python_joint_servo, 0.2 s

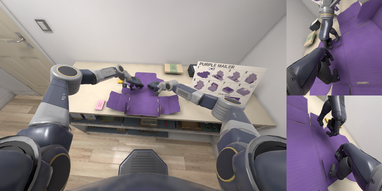R joints 31 62 -97 60 82 -25 -18, 621 -73 6, 12 12 -99, 72 67 17, 17, tips 17 25 104, 17 70 108, 6 43 74, -10 40 66, -21 39 60. L joints 13 82 -124 41 -26 45 102, 613 53 38, 1 -1 -100, -25 97 -1, 18, tips 16 -24 106, 17 -70 108, 6 -44 74, -10 -40 66, -21 -39 60. Torso joints 602. Base. Head 0 54. Camera 105 -1 653, 59 0 -81, 0 -100 0
right.servo_j([0.536, 1.082, -1.697, 1.047, 1.439, -0.432, -0.317])
right.gripper.move(0.017)
right.move_thumb(0.017, 0.025, 0.104)
right.move_index(0.017, 0.070, 0.108)
right.move_middle(0.006, 0.043, 0.074)
right.move_ring(-0.010, 0.040, 0.066)
right.move_little(-0.021, 0.039, 0.060)
left.servo_j([0.229, 1.433, -2.169, 0.713, -0.449, 0.779, 1.789])
left.gripper.move(0.018)
left.move_thumb(0.016, -0.024, 0.106)
left.move_index(0.017, -0.070, 0.108)
left.move_middle(0.006, -0.044, 0.074)
left.move_ring(-0.010, -0.040, 0.066)
left.move_little(-0.021, -0.039, 0.060)
torso.move(0.602)
base.move(0.000, 0.000, 0.000)
head.move(0.000, 0.941)

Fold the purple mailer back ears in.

right.servo_j([0.532, 1.065, -1.696, 1.031, 1.451, -0.421, -0.348])
right.gripper.move(0.021)
right.move_thumb(0.017, 0.021, 0.109)
right.move_ring(-0.010, 0.040, 0.065)
left.servo_j([0.353, 1.467, -2.158, 0.804, -0.378, 0.741, 1.731])
left.move_index(0.016, -0.070, 0.108)
left.move_middle(0.006, -0.044, 0.075)
left.move_ring(-0.010, -0.040, 0.067)
torso.move(0.600)
head.move(0.001, 0.939)
